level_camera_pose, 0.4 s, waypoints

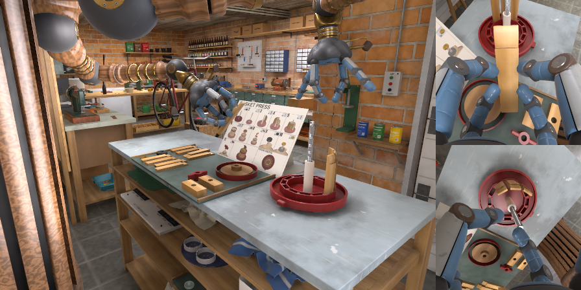R 353 104 919, 6 99 -15, -90 -1 -43, 27, tips 0 -23 179, 145 0 159, 0 23 179, -144 0 159. L 35 183 1043, 69 60 -41, 3 -59 -81, 38, tips 0 30 177, 29 -4 177, 3 -28 176, -29 3 176. Base. Camera 439, 0 27 96, 100 2 0
R588526480506599485410499457027t500500500i500500500m500500500r500500500 L509546511569560459503441419038t500500500i500500500m500500500r500500500 B500500500

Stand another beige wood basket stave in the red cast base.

R575513484497598519455516412027i501500499r499500499 L513542509572555458495444417023t501488494i488514494m487510495r512487494
